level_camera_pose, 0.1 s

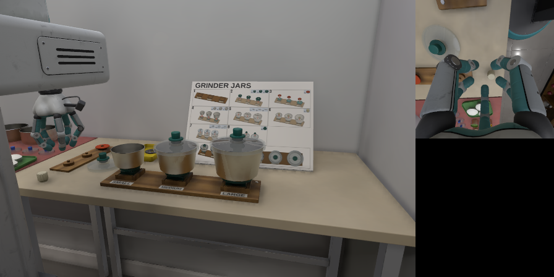R -443 226 761, 1 100 0, -95 1 -31, 48, tips 0 -32 146, 30 -10 145, 19 26 145, -19 26 145, -30 -9 145. Base. Camera 346, 0 27 96, 100 1 0
R389557440501600500405501469048t500500500i500500500m500500500r500500500l500500500 B500500500

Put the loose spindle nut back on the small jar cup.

R377559440500600500415500448047t500501501i499500500m499500500r500499500l501500500
